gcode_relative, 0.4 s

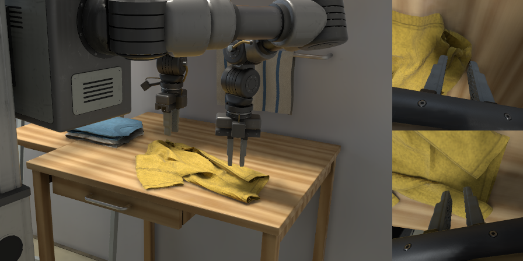R 466 -213 70, 0 0 -100, 56 -83 0, 19. L 568 90 64, 0 0 -100, 99 15 0, 31. Base. Camera -528 -834 524, 76 57 -31, 61 -79 3

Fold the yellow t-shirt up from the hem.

T1 G91 G1 X-4.3 Y-45.9 Z11.3 A-0.3 B0.0 C3.9 S22.0
T2 G91 G1 X6.2 Y8.2 Z21.4 A0.0 B-0.1 C-2.8 S31.3
